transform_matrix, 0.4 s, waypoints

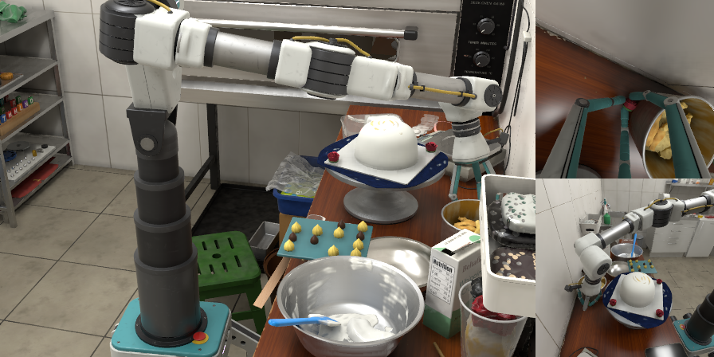R 768 -56 818, 26 -18 -95, -23 -97 12, 14, tips 0 -5 199, 15 8 200, -16 9 200. Base. Camera 475 -1476 1628, -12 88 -46, 99 13 -1
matrix: 0.939 -0.226 0.260 0.768 -0.182 -0.966 -0.182 -0.056 0.293 0.124 -0.948 0.818; gripper: 0.014; thumb: 0.000 -0.005 0.199; index: 0.015 0.008 0.200; middle: -0.016 0.009 0.200
base: 0.000 0.000 0.000

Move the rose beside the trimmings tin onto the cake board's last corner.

matrix: 0.939 -0.226 0.260 0.768 -0.182 -0.966 -0.182 -0.053 0.292 0.124 -0.948 0.829; gripper: 0.000; thumb: 0.000 -0.003 0.199; index: 0.009 0.006 0.198; middle: -0.009 0.007 0.198
